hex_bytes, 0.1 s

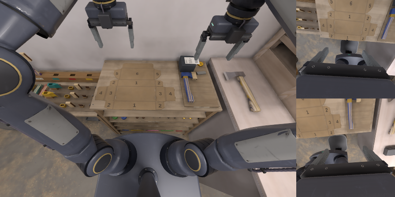R 239 268 337, 0 100 0, 100 0 -2, 110. L -122 254 390, 0 100 0, 100 0 -2, 110. Base. Head 1 60. Camera 693, 0 86 50, 100 0 0

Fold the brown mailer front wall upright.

80080080080080080000080380980B7F07FD80E000800800800800800
